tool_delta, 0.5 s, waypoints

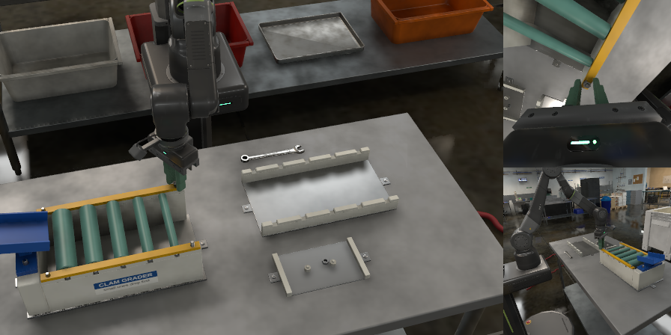R -151 1036 999, 0 100 0, -74 0 68, 22. Base. Camera 1167, 1 70 71, 100 -2 0

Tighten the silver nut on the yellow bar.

R501500500500500500478 B500499500
